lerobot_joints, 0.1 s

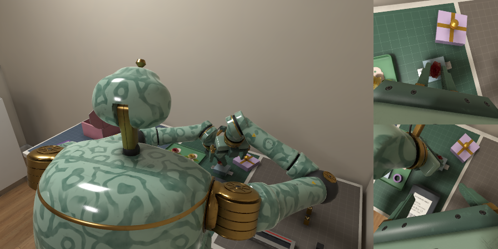R joints 79 48 -60 124 -149 114 6, 485 -170 169, 37 17 -91, 42 -91 0, 110. L joints 83 -10 -81 50 -140 74 2, 614 -138 50, 36 -30 -88, -64 -77 1, 26. Torso joints 291. Base. Camera -358 -259 779, 84 25 -49, 29 -96 1
{"right_j1.pos": 78.6, "right_j2.pos": 47.6, "right_j3.pos": -59.5, "right_j4.pos": 124.3, "right_j5.pos": -148.6, "right_j6.pos": 113.7, "right_j7.pos": 6.2, "right_grip.pos": 100, "left_j1.pos": 83.0, "left_j2.pos": -10.1, "left_j3.pos": -80.7, "left_j4.pos": 50.4, "left_j5.pos": -140.5, "left_j6.pos": 73.7, "left_j7.pos": 2.0, "left_grip.pos": 23, "t1.pos": 291.1, "forward.pos": 0.0, "left.pos": 0.0, "turn_left.pos": 0.0}

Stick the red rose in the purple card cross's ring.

{"right_j1.pos": 78.6, "right_j2.pos": 47.5, "right_j3.pos": -59.6, "right_j4.pos": 124.3, "right_j5.pos": -148.7, "right_j6.pos": 113.7, "right_j7.pos": 6.2, "right_grip.pos": 100, "left_j1.pos": 85.8, "left_j2.pos": -5.1, "left_j3.pos": -81.0, "left_j4.pos": 58.7, "left_j5.pos": -140.8, "left_j6.pos": 78.7, "left_j7.pos": 5.5, "left_grip.pos": 20, "t1.pos": 291.1, "forward.pos": 0.0, "left.pos": 0.1, "turn_left.pos": 0.0}
